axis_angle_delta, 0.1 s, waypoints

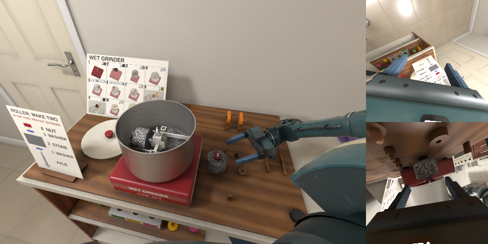R 379 -387 934, 27 91 -33, -95 30 6, 88. L 408 342 1216, 43 11 -90, 85 30 44, 96. Base. Camera 104 -38 1431, 67 -34 -66, -46 -89 0

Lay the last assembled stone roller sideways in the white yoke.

right position: -1.3 0.1 -3.1; rotation: 0.56 -0.60 -0.57 9.5
left position: 0.0 -0.1 -0.1; rotation: 0.40 0.66 -0.63 0.3
base: 0.0 0.0 0.0
